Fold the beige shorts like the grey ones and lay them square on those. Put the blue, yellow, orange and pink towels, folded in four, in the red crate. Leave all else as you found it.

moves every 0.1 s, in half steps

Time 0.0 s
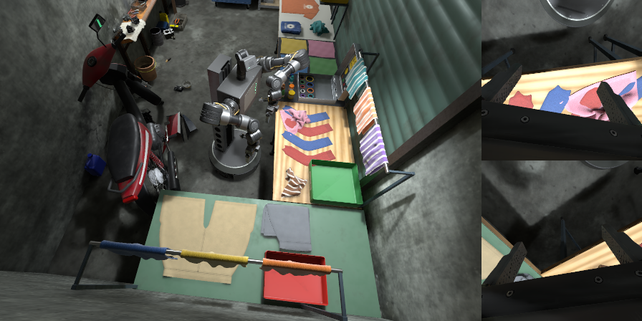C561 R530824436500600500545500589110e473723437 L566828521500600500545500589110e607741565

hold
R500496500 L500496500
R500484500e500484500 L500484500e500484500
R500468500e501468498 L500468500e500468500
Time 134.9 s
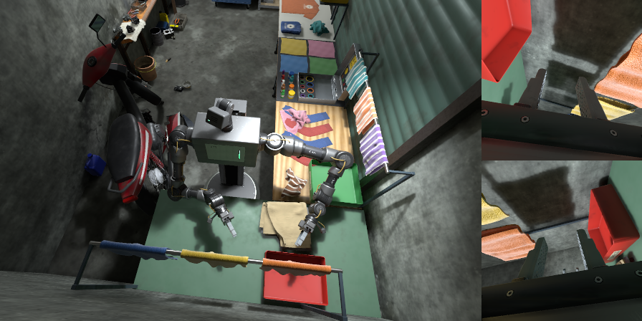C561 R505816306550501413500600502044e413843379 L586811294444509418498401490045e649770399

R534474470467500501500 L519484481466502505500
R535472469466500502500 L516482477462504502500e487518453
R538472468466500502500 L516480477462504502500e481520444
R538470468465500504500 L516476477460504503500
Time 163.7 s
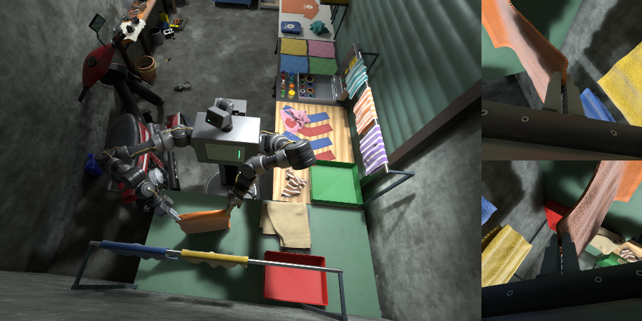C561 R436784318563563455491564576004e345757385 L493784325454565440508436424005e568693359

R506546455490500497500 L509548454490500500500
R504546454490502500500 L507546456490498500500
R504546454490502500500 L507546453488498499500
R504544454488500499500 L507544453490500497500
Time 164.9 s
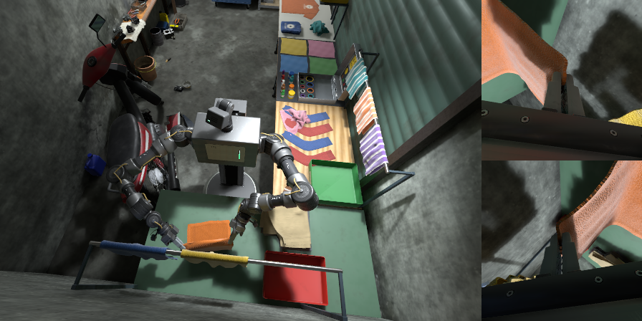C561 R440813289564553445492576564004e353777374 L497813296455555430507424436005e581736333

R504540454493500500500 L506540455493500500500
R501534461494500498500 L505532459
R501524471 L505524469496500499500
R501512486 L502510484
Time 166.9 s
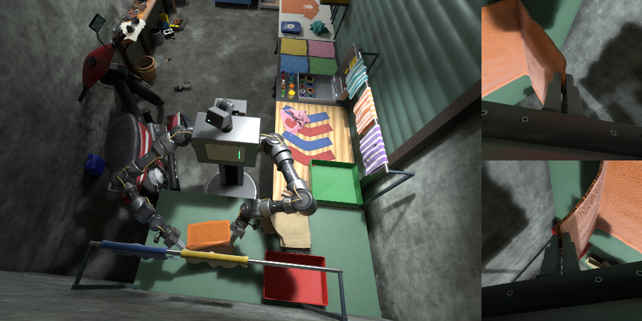C561 R440825290564555446492574566004e354783374 L497825297455557431508426433005e582748330

R494532552512500501500 L496530554512500501500e476504492
R494534552512500501500 L497534552510500500500e474510491
R494536550510500503500 L496536549510500500500e474514491
R495540548510500503500 L496540549512500501500e480520493
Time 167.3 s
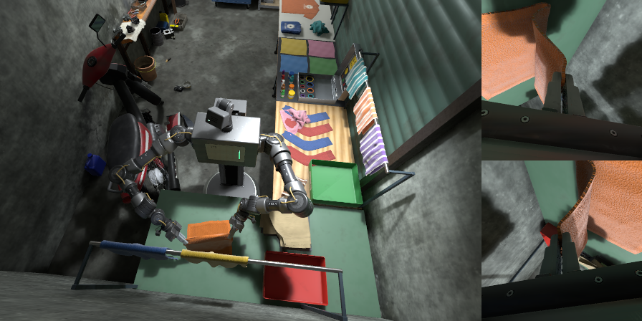C561 R438831300564559450492570571004e350784379 L496831307454561435508430429005e577750328

R495542548512500501500 L496542549512500501500e486536492
R496542546512500501500 L497542545512500501500e496550492
R495542544512500501500 L497542542512500501500
R495544541512500501500 L498544540512500501500
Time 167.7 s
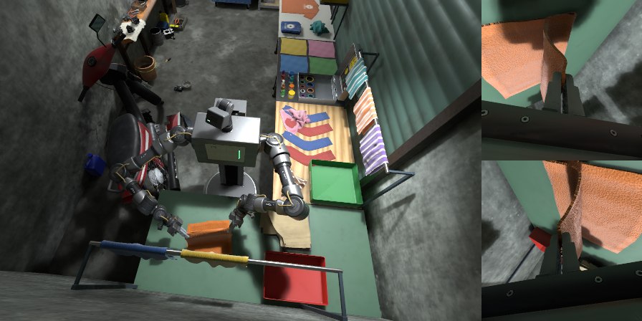C561 R437840310563563455491563577004e348787383 L495840317454566441509437423005e575758327

R495548541512500501500 L497546542512500501500
R496548539512500501500 L498548540512500501500
R497550538512500501500e499510509 L499548539512500501500
R496550536512500501500 L499548536510500503500
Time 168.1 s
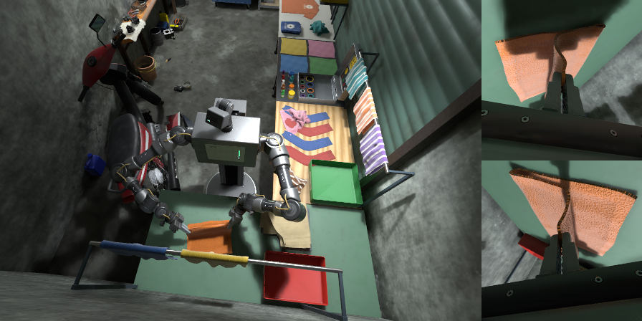C561 R437850318563567460491557582004e348790386 L494850326453570446509444418005e574768327

R495550534510500503500 L498550533510500503500
R496548532509500501500 L498550530509500501500e511556508
R497542525507500500500 L498542526507500500500
R497530518504500501500 L499530519504500501500
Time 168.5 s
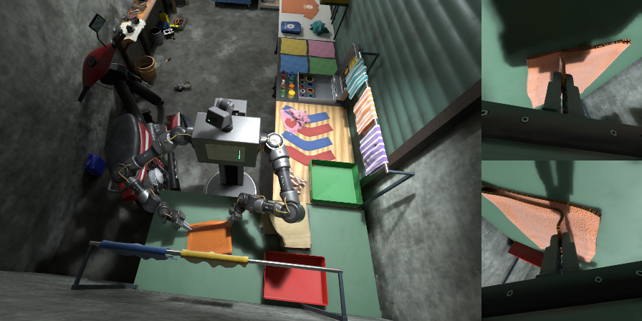C561 R436860325562570465490552585004e347793388 L493860332453573451510449415005e576780328

R499516509 L499516509
R499506504502500501500 L500504503502500501500
hold
hold
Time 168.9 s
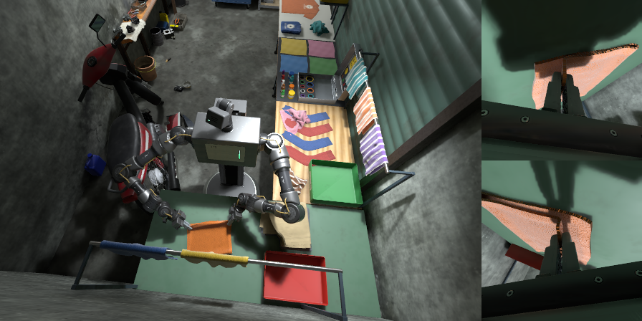C561 R436862326562571465490551586004e348794389 L493862333452573451510450414005e578782329

hold
R500502503 L500504503498500499500
R500506507497500500500 L501508508496500499500
R498510513493500500500 L498510513493500500500
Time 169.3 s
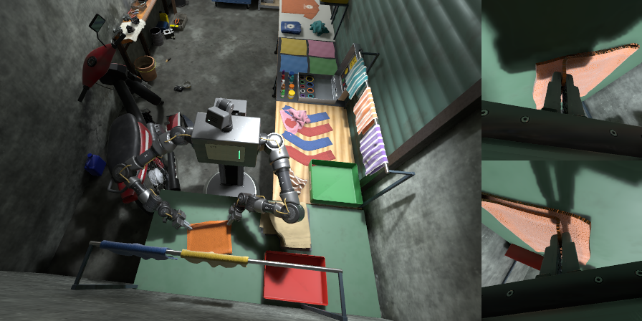C561 R436863327562570465490551585004e348794389 L493863334453573451510449415005e578784329

R498508513491500499510 L498508513493500500510
R497504510494500498504 L499506512496500499504
R500502507497500500505 L500502507497500500509
R499500504500500500497 L499498504
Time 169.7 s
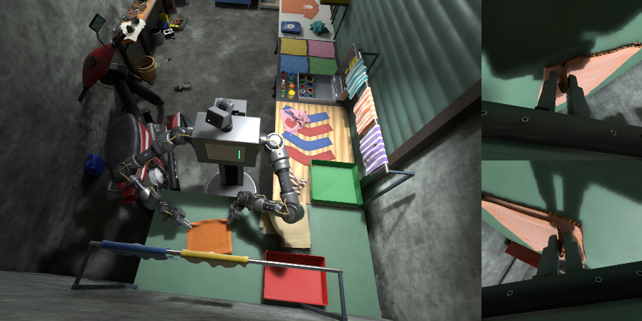C561 R435864329562568462490555583006e346796392 L493864336453571448510446417012e579790331

R500500503500500500513 L500498503500500500508
R499498504 L499498504
R498496506503500500514 L500496507503500500505
R493492510504500501500 L505492511504500501500
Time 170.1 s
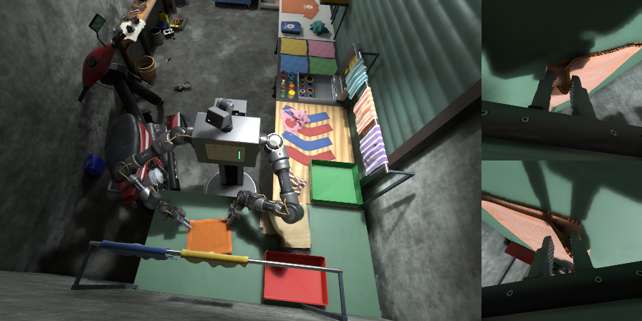C561 R435864330562569462490554583025e346795393 L493864337453572448510446416025e578789331

R490486510506500502504 L508486513507500500505
R489480509509500504500 L511482513510500500500
R488474506515502506503 L510474507514498498503
R487466501519504511500 L513466499520496497500
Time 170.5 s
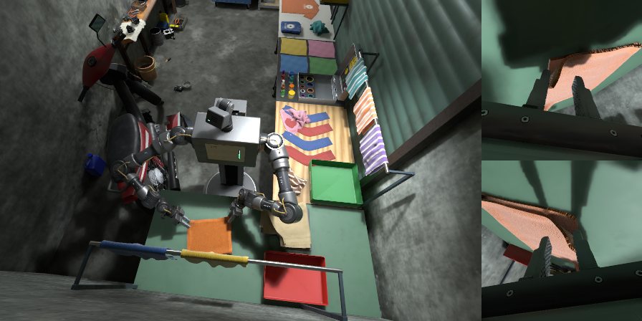C561 R433860331560573467490548587032e345791392 L494860339453575453510452413033e572778327

R486456495521506515500 L516456495524496495500e468384486
R489458492518506516500 L518458493522496494500e488406493
R494464491513504512500 L515466493516498495500
R496480495507502508500 L507480498
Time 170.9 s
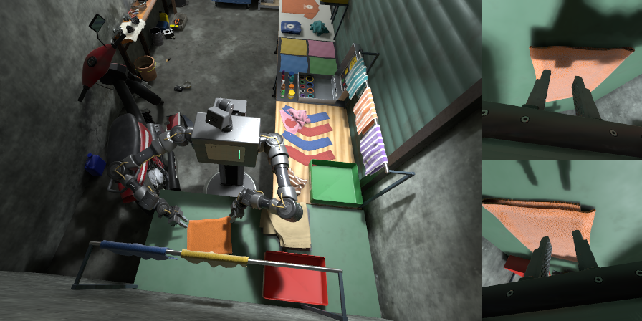C561 R431853330552581474489537592032e347784385 L497853338456582462511464408033e569759326

R497492498503502502503 L501492498504500498500
L499500502501500498500
R500500500500500500500
hold
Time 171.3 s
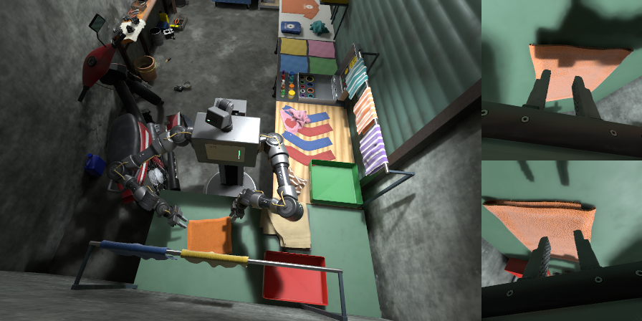C561 R430851330550583475489535593035e347783384 L498851338457583465511466407033e568757326

L501500498
hold
hold
hold
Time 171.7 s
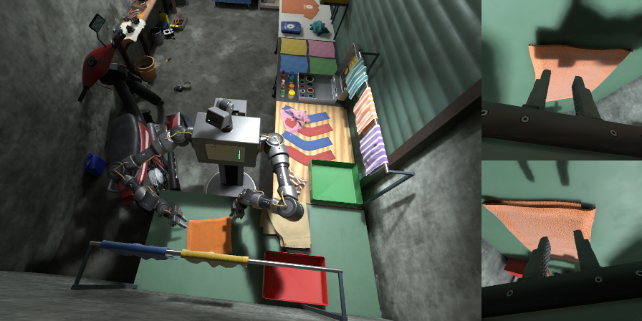C561 R430851330550583475489535593035e347783384 L498851338457583465511466407033e568757326

R507500500498494503500 L501500496498504499500
R516500502494486505500 L500502490498508496500
R526502504490478510500 L500502483498514493500
R531504505486472512503 L500502480496518492503
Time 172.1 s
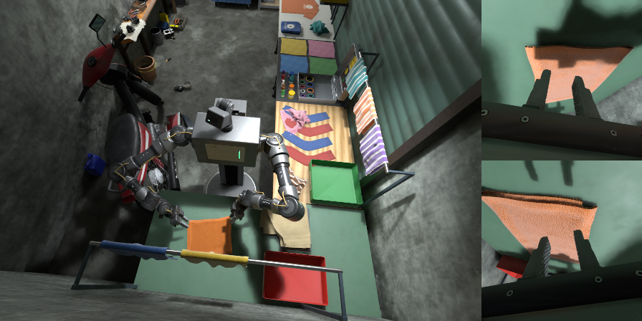C561 R432851330550583476482537591035e349783381 L498851337457584465507465407033e570758326

R535504506485470514500e524496463 L501502478496520492500
R535504506486470512500 L499504477496522492500
R536502504486470512500 L500504476494522491500
R535504506485468514500 L501504478495520489500
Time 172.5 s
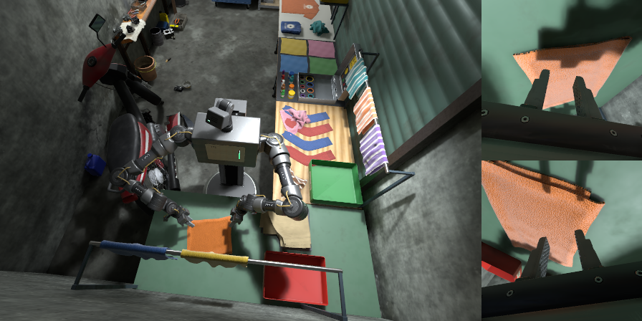C561 R440852331547586478458544579038e354783374 L498852331458585469488461408036e575758327

R535502506485468514500 L499502477495520489500
R534502505485470514500 L499502477496520492500
R534504505486470512503 L499504477496520492500
R536504504485468514500 L502504477496520492500
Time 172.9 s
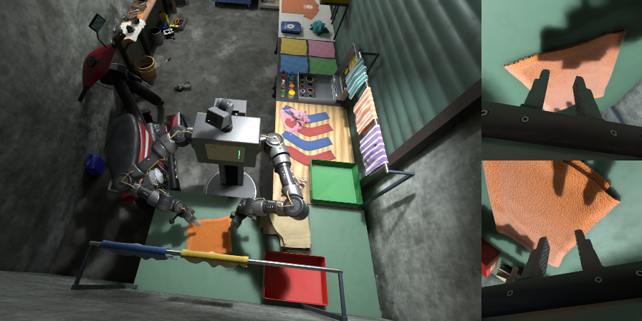C561 R447853332543588478437546562038e360783367 L497853327460587473473460412036e575757327

R534504505487470515500 L501502478495520489500
R535502503486470512500 L500502476495520489500
R534502505486470512500 L499502477494522491500e488488499
R535502506485468514503 L499504477496522492500
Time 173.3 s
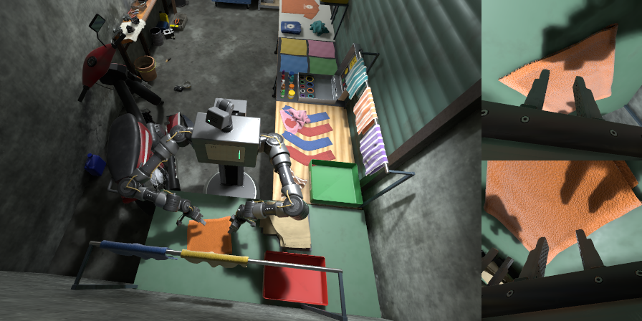C561 R455854333539589478421545542041e368783360 L498854322462589476457460419036e574755327

R535502506485468514500 L502504477496520492500
R536504504485470514500 L502504477497520490500
R535504503486470512500 L501502478495520489500
R534502505486470512500e544490470 L499502477494520491500
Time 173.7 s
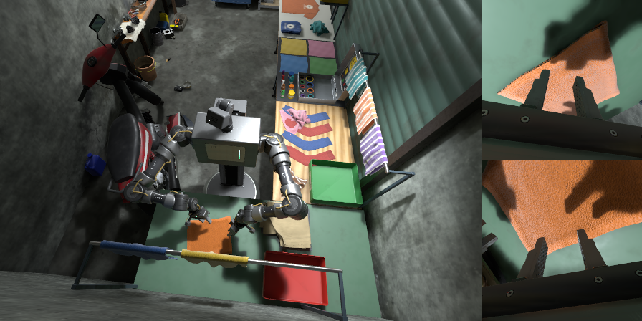C561 R462854334536591477410540518044e377783353 L498854317465591479443461428036e572754327

R534502505485470514500 L500502476494520491500
R535502503485470514503 L500504476494520491500e491502499
R536504504485468514500 L502504477495522489500e491502499
R535502503485468514505 L502504477497522490503
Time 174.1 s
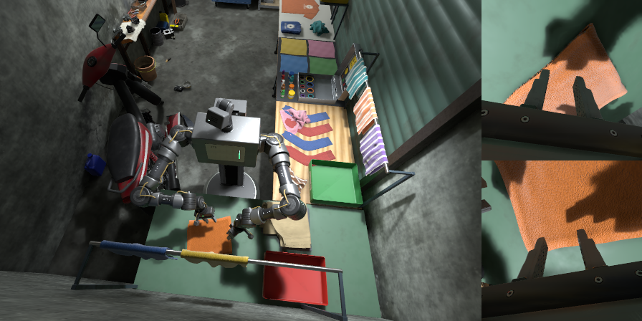C561 R469855335532591475405532494046e387781347 L498855312468593481430463439036e570754327

R535502503485470514500 L500502476496520492500e491502499
R535502503486470512500 L499502477494520491500e497514498
R536502504486470512500 L501502478494520491500
R535502503485470514500 L502504477497520490500
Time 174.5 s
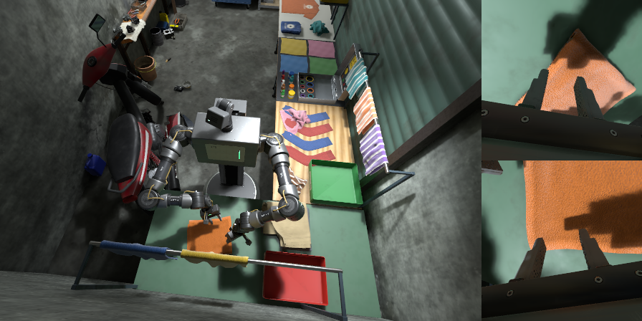C561 R476855336529591472407521470049e398780343 L498856307471594482420466451039e569755326

R534504505485470514500 L500504476497520490500
R535502503485468514503 L499502474494520491500
R536502504486468512500 L500502476494520491500
R536502504486470512504 L502502477494520491500
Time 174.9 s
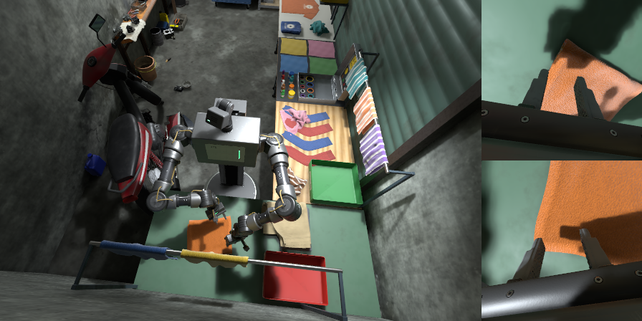C561 R484856336527591469415508448052e408779340 L498856302475595483411470464039e565754326

R536502504485470514500 L502504477494522491500e484504498
R535502503485468514500e559476491 L500504476495522489500
R535502503485468514500e556476491 L500504476497520490500
R535502503486470512500 L499502477496520492500
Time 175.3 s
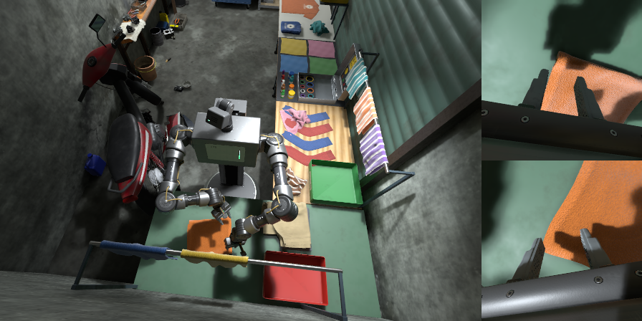C561 R491857337526590465428493431053e420776338 L498857297479596484405476479039e561754326

R529502504490476510500 L501502481496516492500
R520500503492484507503 L499500487496512495500
R509500501495492504500 L500500493
hold
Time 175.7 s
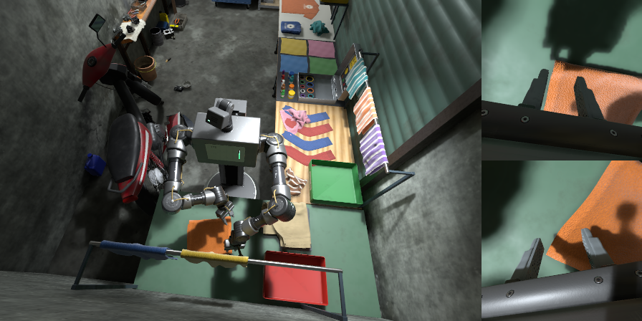C561 R496857337525589463438485423056e426775338 L498857294481597484403479489039e558754326

L500500500
R500500500500500500500
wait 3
R500510500 L500510500
R500522500 L500522500
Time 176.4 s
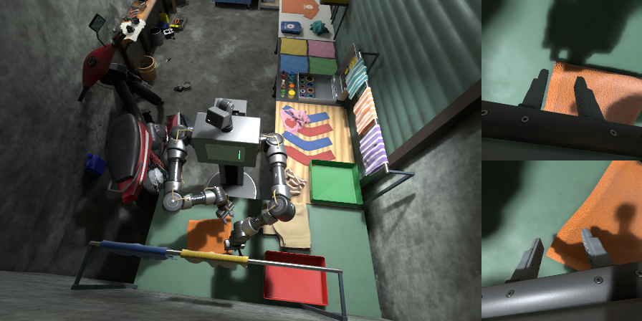C561 R496858337525589463439485423056e426776338 L498858294481597484403479488039e558754325

R500534500 L500534500e495534496
R500538500 L500538500e502544497
R500534500 L502534501e504538498
R499526502 L502528501e498524499
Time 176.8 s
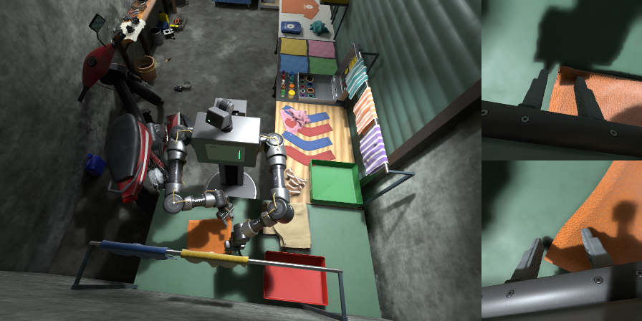C561 R496865337525589463439485423056e426782339 L498865294481597484403479488039e558762325

R499518502 L500518500e497518500
R500514500 L499514502
R500510500 L500510500
hold
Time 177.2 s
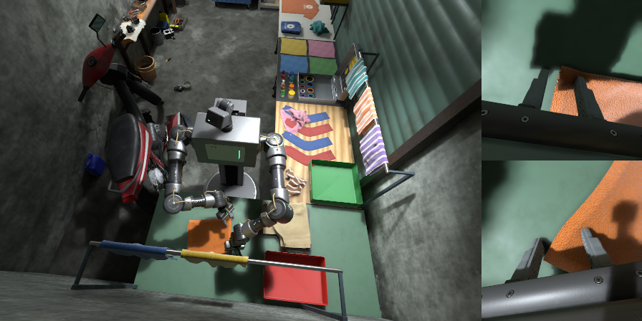C561 R496867338525589463439485423055e425785339 L498868294481597484403479488039e558764325

R500506500
hold
L501506498500500500500
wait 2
R500506497499500502494 L498506499500500503497
R496506495498500503489 L497506498499500504493
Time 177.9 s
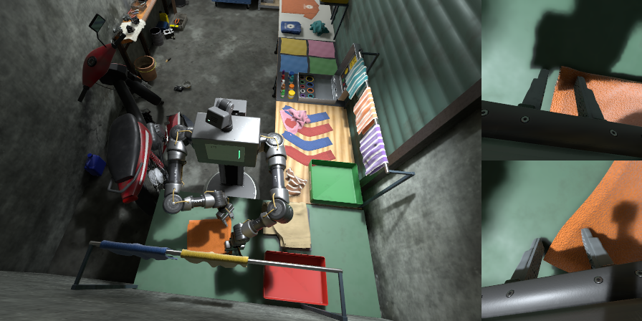C561 R496867338526589463438485423055e425785339 L498868294481597484403479488039e558764325

R495506494496500505500 L494506498499500509500
R493506490495500506488 L492504497499500509496
R492506487492500507500 L492506497500500510500
R492506487492500507492 L490506497499500512495
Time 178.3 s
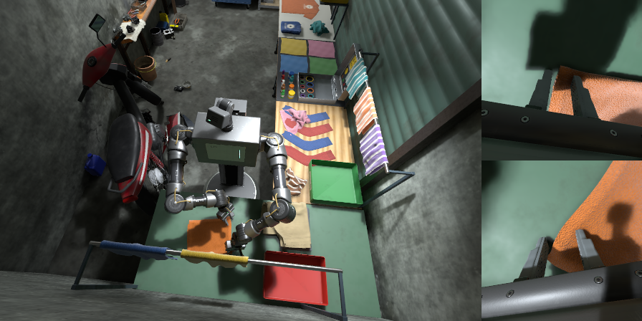C561 R495868337523589460440481423034e427784339 L498868294476595483404473488023e561765325

R489506485490500507500 L490506497499500514500
R491506486490502507493 L492506497498500516496
R491506486489502509500e534488500 L490506497499500519500
R493506485487500511494e547478500 L492506497497500520495
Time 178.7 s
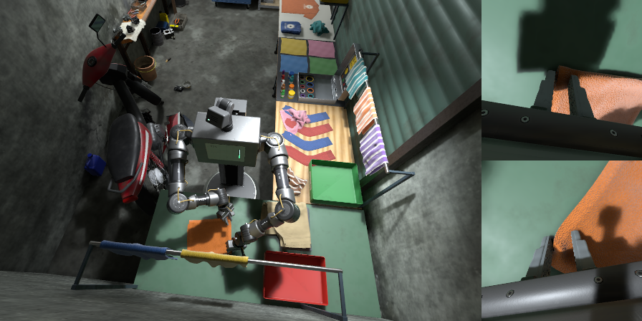C561 R494867336519587455440474424022e431783339 L497868294465592482408463489015e567768325

R492508484485500514500e562472500 L490508497497500525500
R494508488482502514494e578472502 L494508495496500526496
R491510486476502520500e599482513 L494510495499500519500
R492508484474500523494e609488520 L495508494500500507497
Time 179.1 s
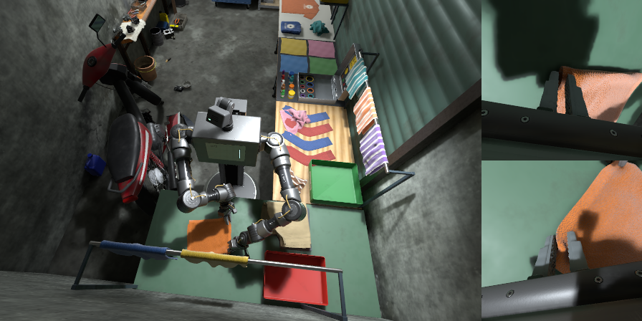C561 R494867336512583446443461428017e446777340 L496868294453586480414451490012e576772327

R490510483480500517500e588490522 L495510494500500503500
R493510485489502509496e554492514 L495508494499500502497
Re522496506
L495506494500500500500
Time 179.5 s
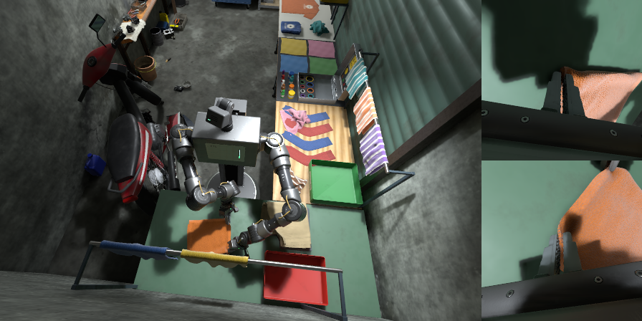C561 R493867335505579439446451432007e458774343 L496868294452586480414450490005e576773327

R495508489497500500500
hold
L498506496500500500490
hold
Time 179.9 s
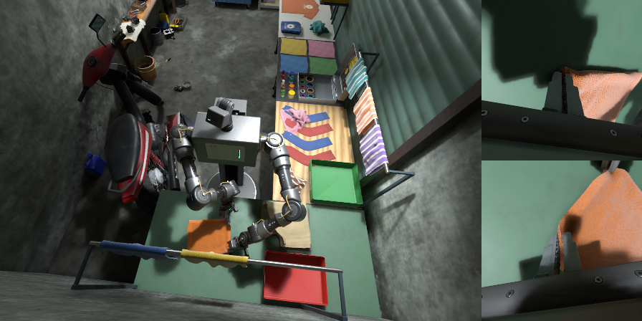C561 R493867335506578438446450432007e458774343 L495868294452585480414449490004e576773327

hold
L501508496
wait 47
R495496489501504498500 L500496497
R494482488505510494500e494470498 L498482496501500496500
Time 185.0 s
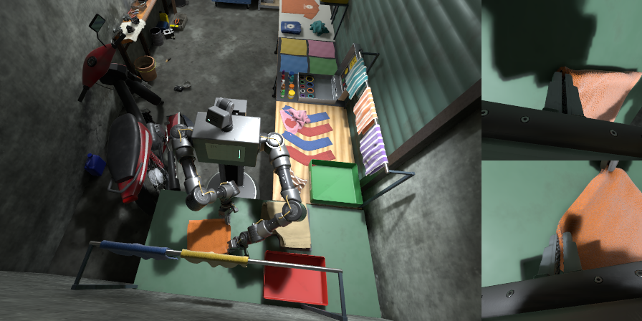C561 R493867334505579439444451433007e458774343 L495867294452585480414449490003e577773327

R493462492507516488500e494444495 L494464495
R488448499507520483500e484436491 L488446499501500496500
R483444503509522481500e476432492 L483440500
R477448501509522481500e469428495 L477446501500502497500
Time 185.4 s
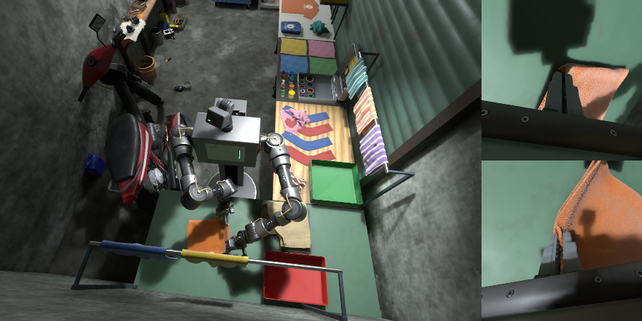C561 R491858334506581442432461438006e455762341 L493858293454586480413451490003e575765327

R469450495509522481495e453432493 L470450498500502497500
R465454494511522481500 L464454496499502494500
R459458495511522481500 L458456494
R454464496509522481500 L454462496
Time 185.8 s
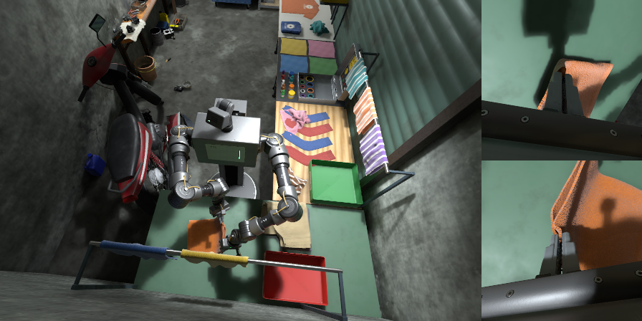C561 R482847332509584447417477449004e442750340 L485847292456588480412454491003e568758326

R451470496509522481500 L452468495500500497500
R450474494509522481500 L449472495498500496500
R446478493510522483500 L445478494498502496500
R448484494510520483500 L445484494e440488501
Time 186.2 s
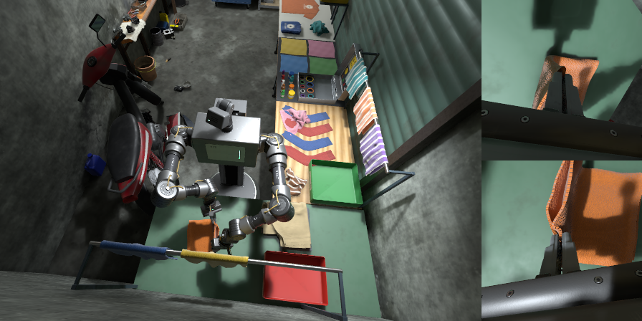C561 R472842331512586451408491462004e424746339 L474842291458588480411456492003e558754325

R466492495507514488500 L464490496
R486498499
R502500501
hold
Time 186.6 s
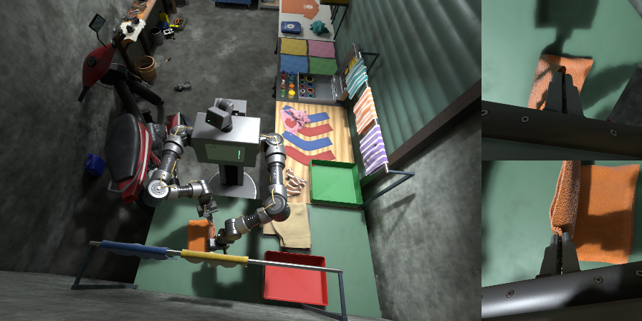C561 R469841331513587452406495466004e415746340 L471841291458588480411456493003e553753326

hold
hold
hold
R497500500 L497500500
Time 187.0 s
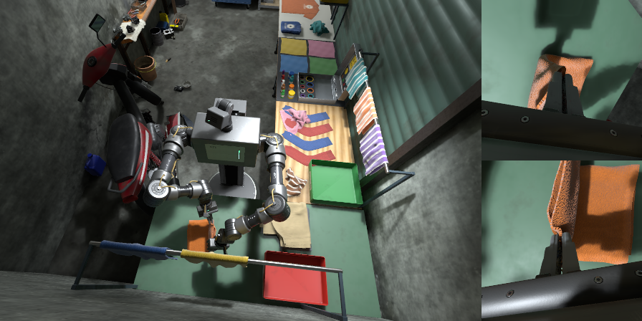C561 R468841331513587452406495466004e416746340 L471841291458588480411456493003e553753326

hold
hold
hold
hold
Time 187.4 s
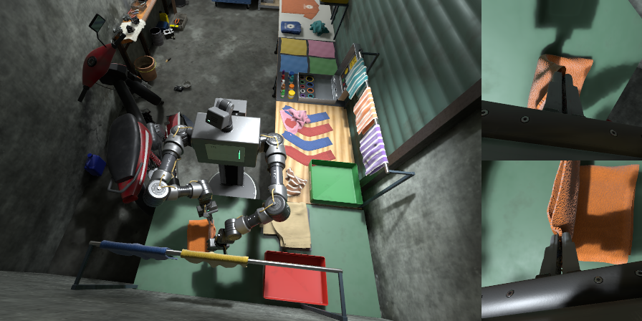C561 R468841331513587452406495466004e415746340 L471841291458588480411456493003e553753326

R477502498503510492500 L477500498500500497500
R455504494506518485500 L454502496
R439506492510522480500 L438506494500502497500
R436510493510522480500 L436510493498502496500
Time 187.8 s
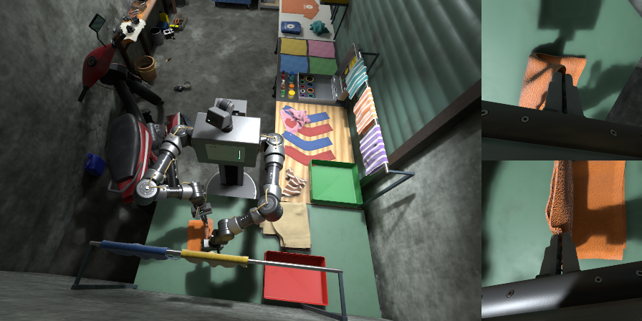C561 R459842329516588454403506477004e401748342 L462842290459589480410457493003e544755326

R440514494510524480500e396528533 L442512495498500496500
R448516494510524480500 L449516495498500496500
R455524494510524480500 L452524495
R455532494511524478500 L452532495500502497500
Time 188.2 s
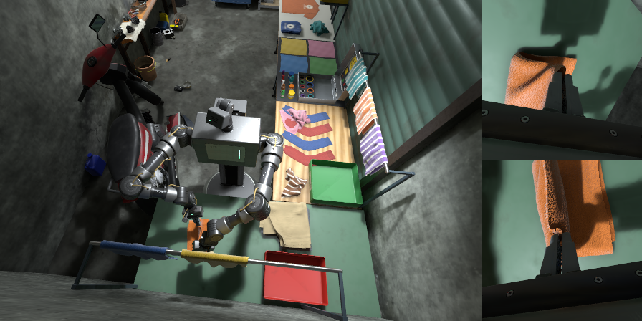C561 R450845328521588457402519493003e381755350 L452845289461590480409459494003e531759329

R458542494511524478500 L456540495500502497500
R464546496511526478500 L465546497498502496500
R474550496509526477500 L475550497498500496500
R482550497509526477500 L482550497498500496500
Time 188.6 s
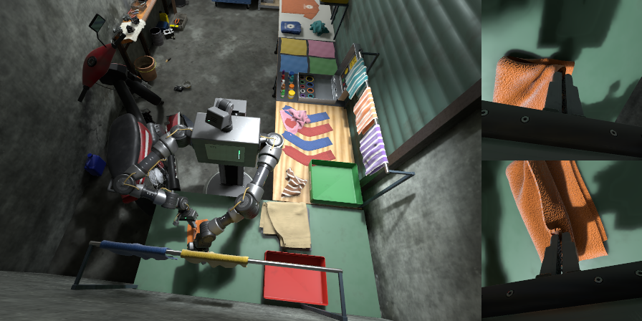C561 R441856327528587460408536515003e366767359 L444856288464591480408462495003e519767332

R488544499509520481500 L488544499
R494534498507514488500e487526515 L494534501
R498518499503508492500e497512508 L498518499
R502506501501504498500 L502508501
